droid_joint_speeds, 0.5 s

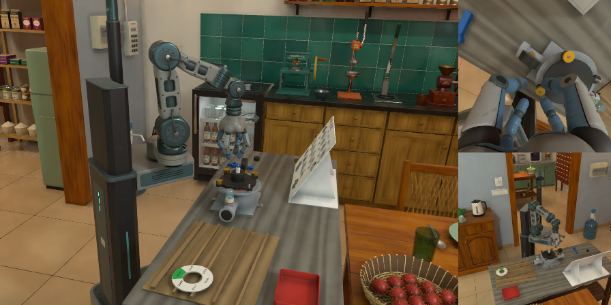R joints 105 -90 -13 135 0 58 135, 249 -224 174, 0 0 -100, -86 -50 0, 41, tips 0 -30 157, 30 0 157, 0 30 158, -30 0 158. Torso joints 580. Base. Camera -636 -1403 705, 56 76 -34, 81 -58 3

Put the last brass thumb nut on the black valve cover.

[-0.48, 0.19, 0.40, -0.46, 0.01, 0.07, -0.27, 0.74, 0.000, 0.000, 0.000, 0.000, 0.000, 0.000, 0.000, 0.000, 0.000, 0.000, 0.000, 0.000, 0.000, 0.000, 0.000, 0.000]
